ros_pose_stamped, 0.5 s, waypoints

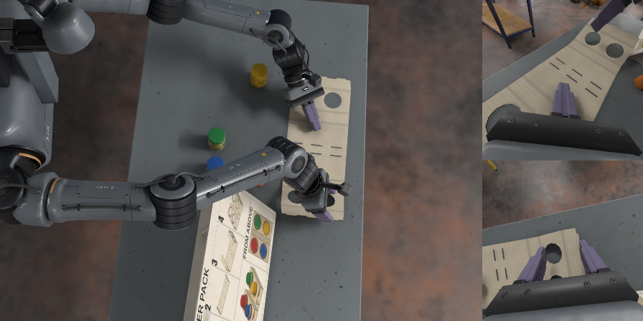R 746 -193 65, 42 -11 -90, -16 -99 4, 64. L 737 41 20, 34 -76 -55, -91 -40 -1, 0. Base. Camera 460 -774 1965, 4 35 -94, 100 -4 2
right_pose: {position: {x: 0.7455, y: -0.1925, z: 0.0651}, orientation: {x: 0.973, y: -0.072, z: 0.218, w: 0.038}}
right_gripper: {position: 0.0637}
left_pose: {position: {x: 0.7366, y: 0.0414, z: 0.0197}, orientation: {x: 0.737, y: -0.482, z: 0.400, w: 0.255}}
left_gripper: {position: 0.0000}
base: {forward: 0.0000, left: 0.0000, turn_left: 0.000}

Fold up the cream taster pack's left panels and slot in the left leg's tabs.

right_pose: {position: {x: 0.7455, y: -0.1702, z: 0.0838}, orientation: {x: 0.972, y: -0.064, z: 0.213, w: 0.078}}
right_gripper: {position: 0.0630}
left_pose: {position: {x: 0.7308, y: 0.0437, z: 0.0071}, orientation: {x: 0.745, y: -0.480, z: 0.390, w: 0.249}}
left_gripper: {position: 0.0004}
base: {forward: -0.0001, left: 0.0006, turn_left: 0.000}
